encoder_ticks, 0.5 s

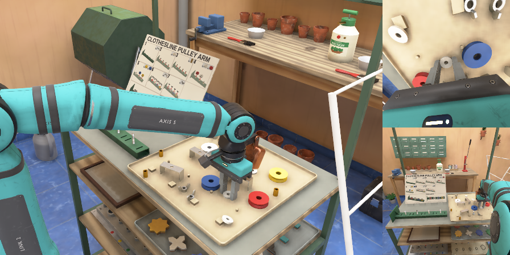R joints 15 -8 115 0 73 -20, 546 -133 16, 0 0 -100, -8 100 0, 28. Camera -21 -685 667, 53 69 -49, 80 -61 2
2224,1957,3352,2051,2880,1822,28

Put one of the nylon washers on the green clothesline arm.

2213,1950,3336,2050,2907,1836,18
